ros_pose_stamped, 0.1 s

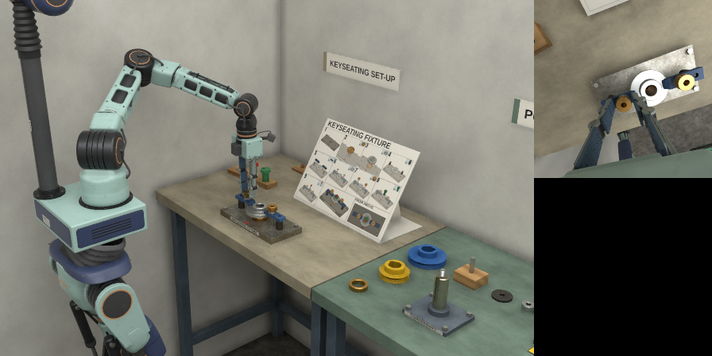R 510 -26 99, 1 -1 -100, -9 -100 1, 40. Base. Camera -692 -1642 988, 57 72 -39, 78 -62 -1
pose: {position: {x: 0.5098, y: -0.0260, z: 0.0994}, orientation: {x: 0.999, y: -0.044, z: 0.003, w: 0.003}}
gripper: {position: 0.0403}
base: {forward: 0.0000, left: 0.0000, turn_left: 0.000}

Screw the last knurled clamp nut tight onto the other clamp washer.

pose: {position: {x: 0.5087, y: -0.0262, z: 0.0993}, orientation: {x: 1.000, y: 0.017, z: 0.003, w: 0.003}}
